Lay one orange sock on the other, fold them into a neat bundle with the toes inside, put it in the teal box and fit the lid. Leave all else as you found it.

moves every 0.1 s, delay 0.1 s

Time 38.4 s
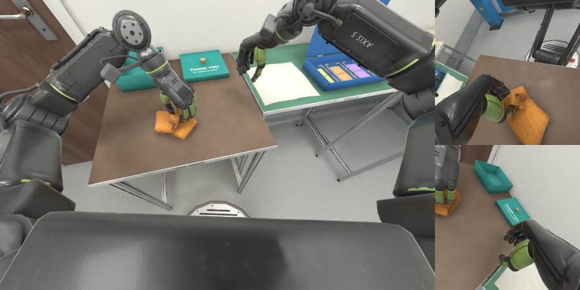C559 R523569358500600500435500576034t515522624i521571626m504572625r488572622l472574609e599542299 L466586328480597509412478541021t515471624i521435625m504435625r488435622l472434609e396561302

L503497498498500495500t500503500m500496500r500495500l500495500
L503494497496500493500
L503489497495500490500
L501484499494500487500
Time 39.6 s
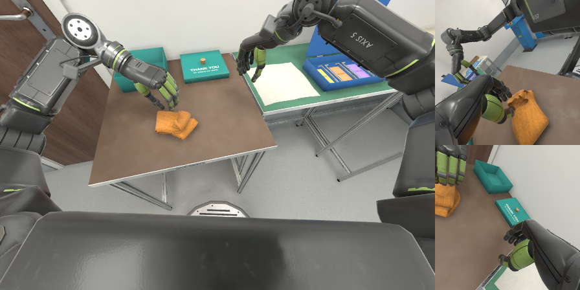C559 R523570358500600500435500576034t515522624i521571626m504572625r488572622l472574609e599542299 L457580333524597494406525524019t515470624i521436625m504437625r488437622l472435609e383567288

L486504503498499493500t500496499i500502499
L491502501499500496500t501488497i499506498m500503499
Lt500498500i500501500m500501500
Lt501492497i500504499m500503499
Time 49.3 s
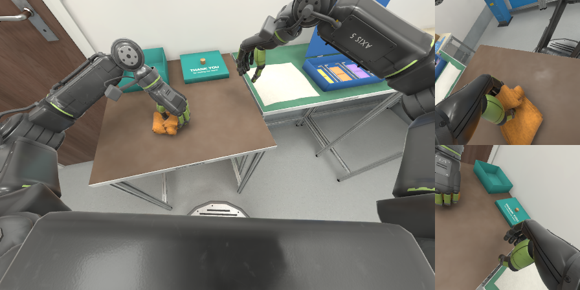C559 R523570358500600500435500576034t515522624i521571626m504572625r488572622l472574609e599542299 L459598331483598506407482532019t515472623i521439624m504437624r487439622l472438609e390568295

Lt502481494i499509497m500504499r500503499l500502500
Lt502480493i499510497m500505498r500504499l500502500
L500502499m500506498l500503500
Li500511497r500504500
Lt502480493
Lt502479493m500506499r500504500l500501500
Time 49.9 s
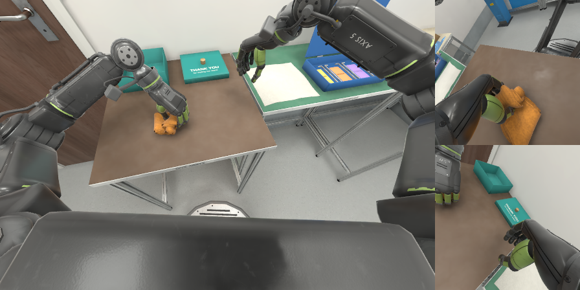C559 R523570358500600500435500576034t515522624i521571626m504572625r488572622l472574609e599542299 L459598331483598506407483532012t516468623i521441624m504441624r487442622l472442609e390568295

Li499511496l500501500
Lt502478492i499512496m500506498r501504499l500502500
L500498499500500500500m501506498r501504499
L498491500t502477492
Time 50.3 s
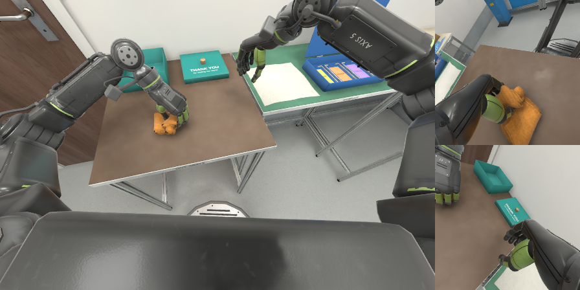C559 R523570358500600500435500576034t515522624i521571626m504572625r488572622l472574609e599542299 L459598331483598506407482532012t516468623i521442625m504442625r487443623l472444609e390568295

L495483500i499512496m500506498r500504499
L493476501m500506498r500504499l500501500
L493471502500498500500t501477492i499513496m500507498
L493469504500492499500i499514495l500501500
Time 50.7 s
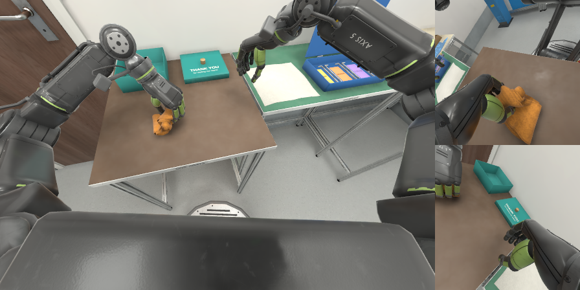C559 R522570358500600500435500576034t515522624i521571626m504572625r488572622l472574609e599542299 L457590332484598506407483531011t516468624i521441625m504443625r487445623l472445609e390565296

L493470506500487499500t501476491m500507497r501504499l500501500
L494474507499484499500t502475491i500514495m500507497l500502500
L495478507499483499500t502475491
L495479508500482499500r500504499
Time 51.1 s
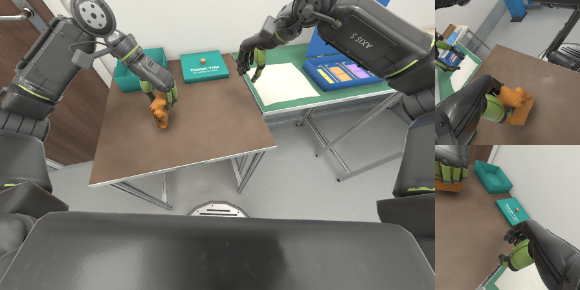C559 R523570358500600500435500576034t515522624i521571626m504572625r488572622l472574609e599542299 L454579335484599502402484513011t516469624i521442625m503443625r487445623l472447609e389560296

L495480508501482499500i498514495m501507497
L495480507501482498500t502474491i498514495
L496481507501482498500r501506497
L496480507501481499500m500508497
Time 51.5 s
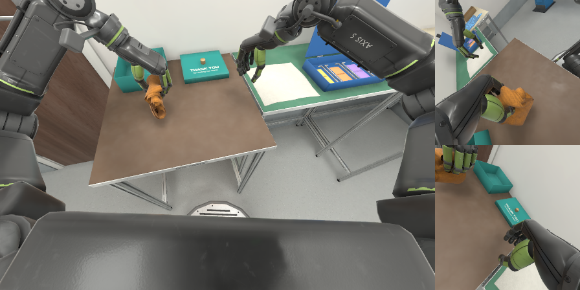C559 R523570358500600500435500576034t515522624i521571626m504572625r488572622l472574609e599542299 L452571338487599498402487486011t515469624i521442626m504443625r487446623l472447609e387556295

L495480507500481499500i499515494l501501500
L495480507501482498500t503473490
L495481507501483499500e497488498
L496483506501485499500
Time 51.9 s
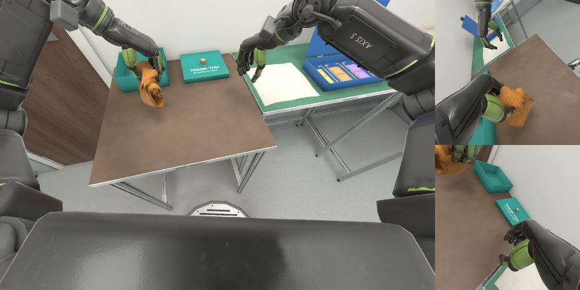C559 R523570358500600500435500576034t515522624i521571626m504572625r488572622l472574609e599542299 L450563342490599496409489460011t515469625i520443626m503444625r487447622l473448609e385553294

L497487504501488499500
L499492502501493500500
L500496500500497500500
hold
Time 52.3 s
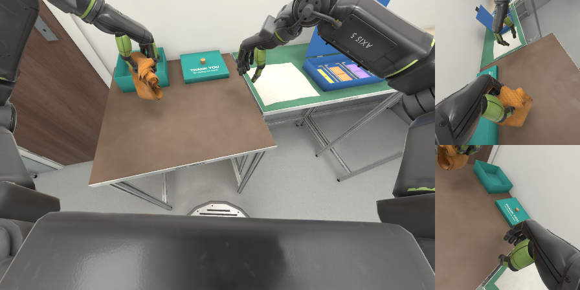C559 R523570358500600500435500576034t515522624i521571626m504572625r488572622l472574609e599542299 L449558343491599495416490447011t515469625i520443626m503444625r487447622l473448609e385549294

hold
hold
B505501493
B515504478
B523506465
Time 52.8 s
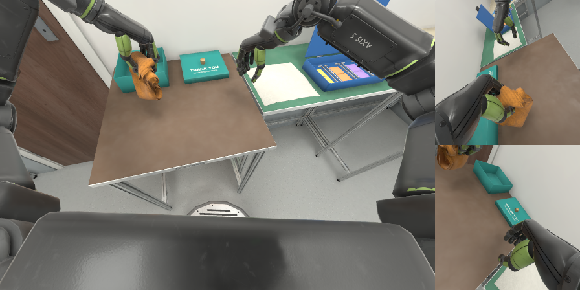C559 R522570358500600500435500576034t515522624i521571626m504572625r488572622l472574609e599542300 L449558344491599495416490447010t515469625i520443626m503444625r487447622l473448609e385549294

B525507463
B517505475
hold
hold
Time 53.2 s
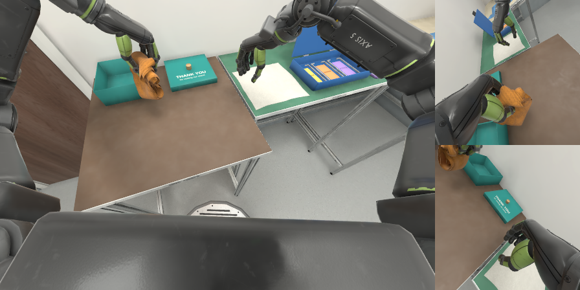C560 R523571357500600499435500576034t515522624i521571626m504572625r488572622l472574609e599542297 L449559343491599494416489447010t515469625i520443626m503444625r487447622l473448609e385549292

hold
hold
hold
hold
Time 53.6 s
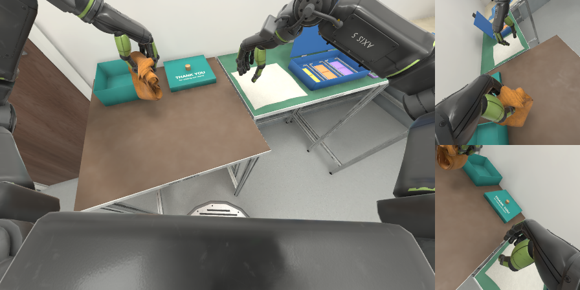C559 R523569358500600500435499576034t515522624i521571626m504572625r488572622l472574609e599542300 L449558343491600495416490447010t515469625i520443626m503444625r487447622l473448609e385549295

hold
hold
hold
hold
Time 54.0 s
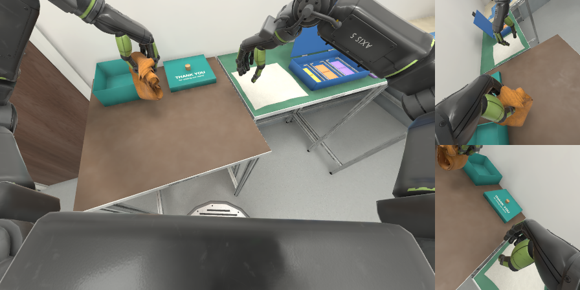C559 R522570358500600500435500576034t515522624i521571626m504572625r488572622l472574609e599542299 L449558343491599495416490447010t515469625i520443626m503444625r487447622l473448609e385549294

hold
L500499500500499500500
L494499504500494500500
L487499509500488500500
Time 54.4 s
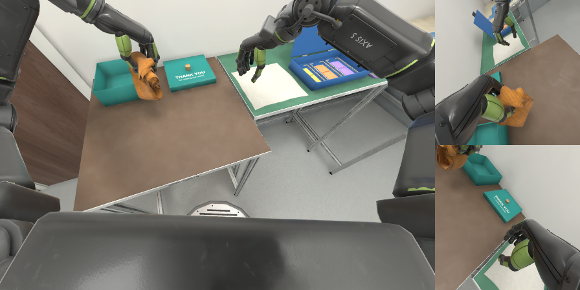C559 R523570358500600500435500576034t515522624i521571626m504572625r488572622l472574609e599542299 L449558343491599495416490447010t515469625i520443626m503444625r487447622l473448609e385549294

L482499513500484500500
L480498515500482500500
L480498516500481500500
L480499516501481500500
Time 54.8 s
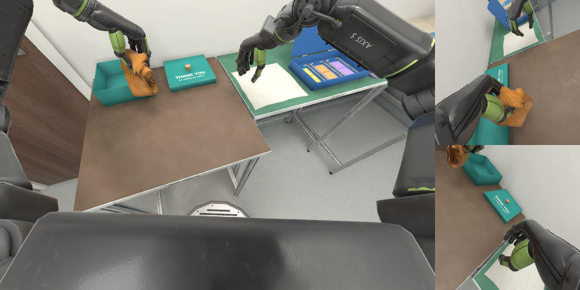C559 R523570358500600500435500576034t515522624i521571626m504572625r488572622l472574609e599542299 L442558349493599493429490430010t515469625i520443626m503444625r487447622l473448609e383548292

L480499515501481500500
L479498515500481500500
L479498516500481501500
L480498516500481501500
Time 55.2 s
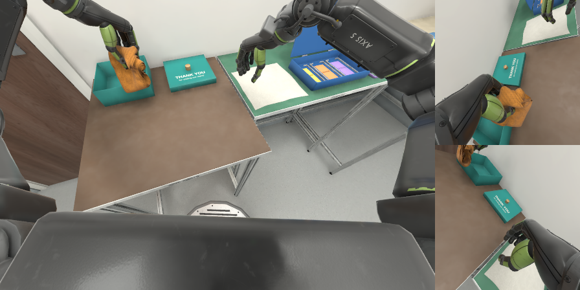C559 R523570358500600500435500576034t515522624i521571626m504572625r488572622l472574609e599542299 L433558356496600491452490413010t515469625i520443626m503445625r487447622l473448609e382548290

L481499515501481500500
L480499515501481500500
L479499515500481501500
L480498515500481501500
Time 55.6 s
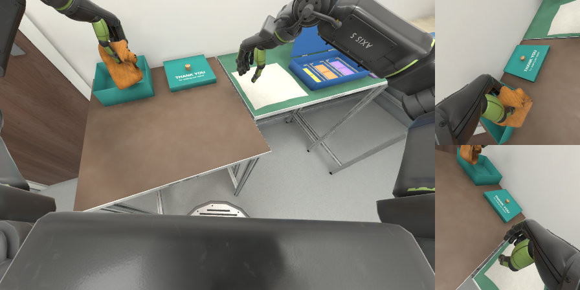C559 R523570358500600500435500576034t515522624i521571626m504572625r488572622l472574609e599542299 L424558363498600490478490403010t514469625i520443625m503445625r487447622l473448609e382547291

L480498516501481500500
L480498515501481500500
L480499515500481500500
L481499515500481501500e507493507
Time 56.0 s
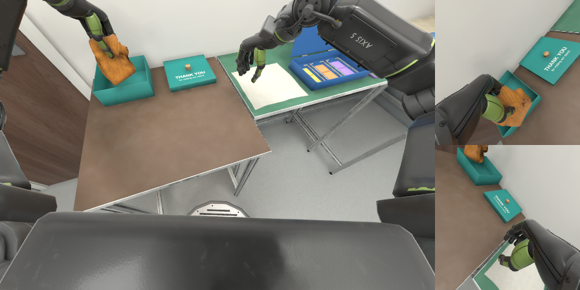C559 R523570358500600500435500576034t515522624i521571626m504572625r488572622l472574609e599542299 L415558370501600490506490401010t514469625i520443625m503445625r487447622l473448609e384545293

L483498513500483501500
L487498510501487500500
L493499505501493500500
Lm501507497
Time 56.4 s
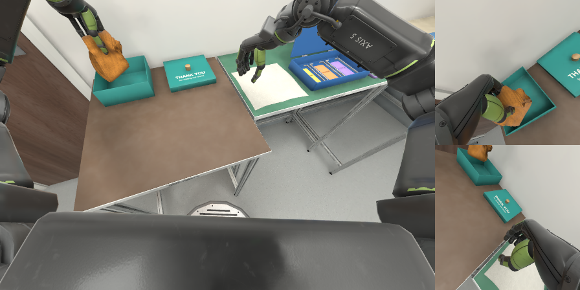C559 R523570358500600500435500576034t515522624i521571626m504572625r488572622l472574609e599542299 L408558377504599490530490405010t514469625i520443625m503445625r487447622l473448609e387543295

hold
Li500515495
hold
L501501499l500501500
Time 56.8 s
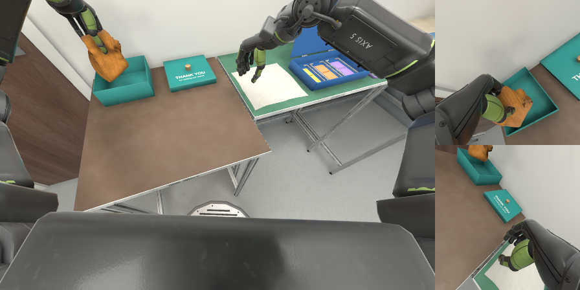C559 R523570358500600500435500576034t515522624i521571626m504572625r488572622l472574609e599542299 L407558377503600491531490406010t514469625i520443626m504445625r487447622l473448609e387543295

L500511499t504472490i500515494m501508497
L500522500
L500532500
L500537500l500501500
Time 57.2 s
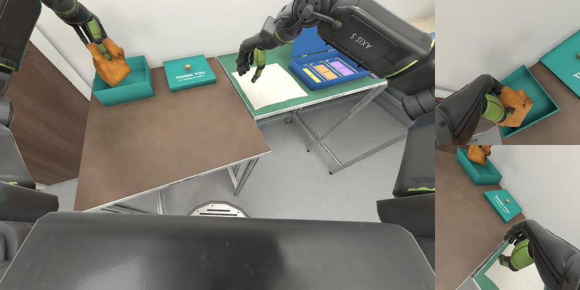C559 R523570358500600500435500576034t515522624i521571626m504572625r488572622l472574609e599542299 L407565377503600491531491405010t514470625i522444626m504445625r487447622l473449609e386546294

L499539500500499500500i498515494
L499538502t503471489
L499534505
L497529509e502509501
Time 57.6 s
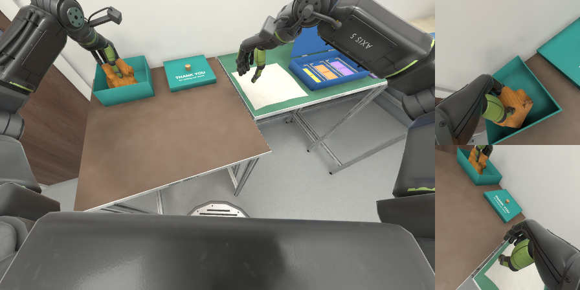C559 R523570358500600500435500576034t515522624i521571626m504572625r488572622l472574609e599542299 L406582378504600491532490406010t514470625i521444626m504445625r487447622l473450609e384553292

L496524511e504505504
L496519512
L497515511
L498511510502500501500t504472490i499514494r501503499l500499500
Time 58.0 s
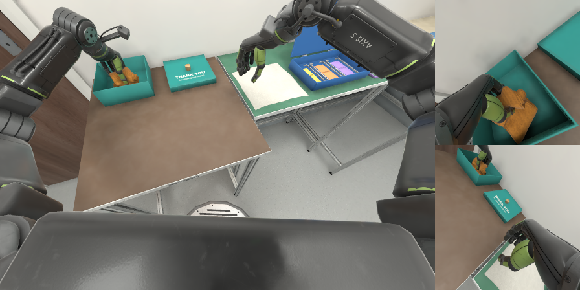C559 R523570358500600500435500576034t515522624i521571626m504572625r488572622l472574609e599542299 L405592384504599491532490406010t514470625i521444626m504445625r487447622l473450609e385556293

L498504508505500502500t503481494i500507497m500502498r500498499l499494501
L498499507507500503500t502493498i500497499m500495499r500492500l499489501
L498498506508500503500t501511500i500483500m500481500r500478500l500475500
L498497506508500503500t501502500i500492500m500492500r501491499l500492500
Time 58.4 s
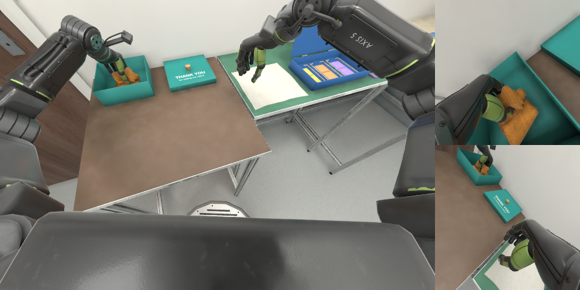C559 R523570358500600500435500576034t515522624i521571626m504572625r488572622l472574609e599542299 L403594388501600498532498405015t515470625i521440626m504440625r487441622l472441610e386558294

L498494505508500503500t500514499i500483499m500483499r501486499l500487499
L499489503508500503500t500519498i500484499m500485499r500487500l501486499
L500482500506499502500t500521499i500487500m500487500r500487500
L502474497t500509500r500492500
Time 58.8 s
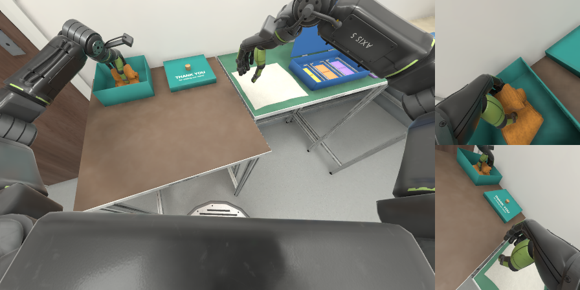C559 R523570358500600500435500576034t515522624i521571626m504572625r488572622l472574609e599542299 L402592390497600509532510406053t515487624i521419625m504419625r488421622l472421610e384559291

L503464495500500500500t500500501l500496500
L502460494498500499500t500496501r500499500l500497500
L502466495
L502476496t500498500
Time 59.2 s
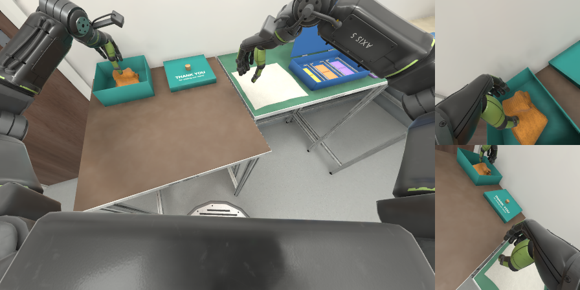C559 R523570358500600500435500576034t515522624i521571626m504572625r488572622l472574609e599542299 L403577389497600509532509406059t515491625i521417626m504417625r488416622l472414609e384554292

L502488498499501500500
hold
hold
hold
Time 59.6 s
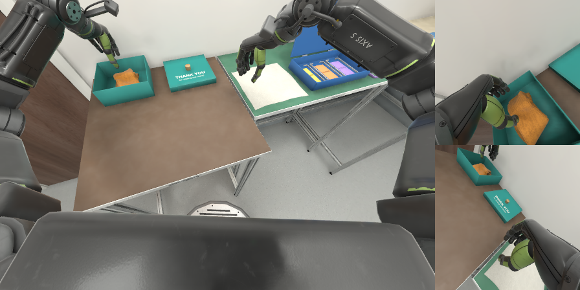C559 R523570358500600500435500576034t515522624i521571626m504572625r488572622l472574609e599542299 L403573388497600508532508405058t515490624i521417626m504417625r488416622l472414609e385552293

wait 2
L511498502500501500500t500490500i500510500m500511500r500511500l500510500
L523498506499503500500t500488500i500512500m500512500r500512500l500512500e511495512
L537499511499505500500t500498500i500501500m500501500r500506500l500506500
L546499515499506500500t500490498i500504499m500502499r500503500l500503500
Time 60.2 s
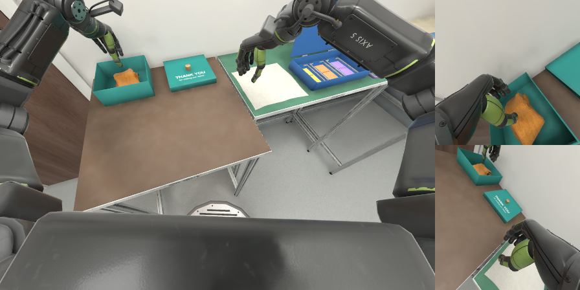C559 R523570358500600500435500576034t515522624i521571626m504572625r488572622l472574609e600542299 L408573389498600507530507405042t515482625i521425626m504425625r488425622l472423609e387551295

L551499516498507499500t500499500m500502500r500502500l500502500
L551498516498508499500t501490498i499510498m500506499
L552498516498508500500t500501500i500502500m500503500
L552499516499507500500t500494499i500502500
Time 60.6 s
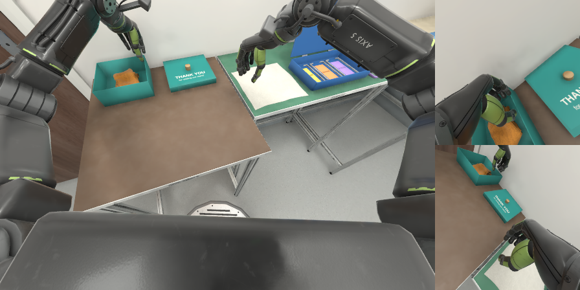C559 R523570358500600500435500576034t515522624i521571626m504572625r488572622l472574609e599542299 L428573396499600504520504402033t515477624i521430625m504428625r488428622l472426609e399550305

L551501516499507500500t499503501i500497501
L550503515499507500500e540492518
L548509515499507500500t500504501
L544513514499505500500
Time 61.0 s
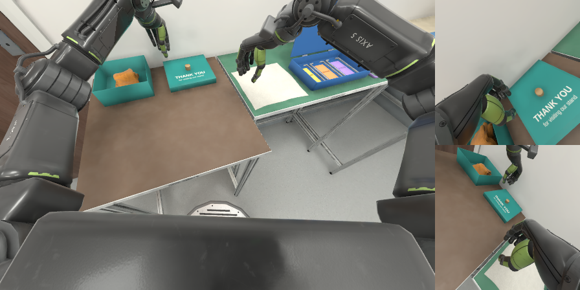C559 R522570357500600500435500576034t515522624i521571626m504572625r488572622l472574609e599542299 L450574403500600502509502400032t515476624i521429625m504429625r488428622l472426609e415548314

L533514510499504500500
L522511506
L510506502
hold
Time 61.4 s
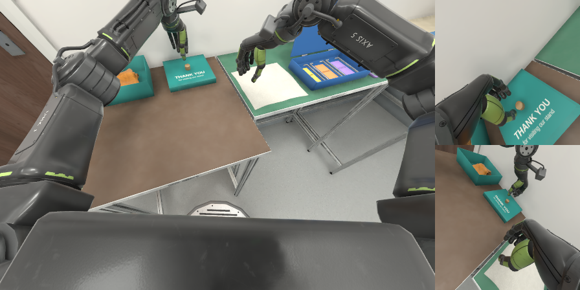C559 R522570357500600500435500576034t515522624i521571626m504572625r488572622l472574609e599542299 L464580408500600500503500400034t515478624i521429625m504429625r488428622l472426609e429548317

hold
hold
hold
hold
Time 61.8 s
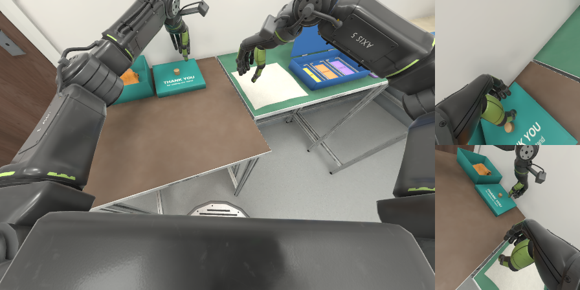C559 R522570357500600500435500576034t515522624i521571626m504572625r488572622l472574609e599542299 L465580408500600500503500400034t515478624i521429625m504429625r488428622l472426609e430548317

hold
hold
hold
L499498499
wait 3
L493494493500501500500
L485489487
L476488480
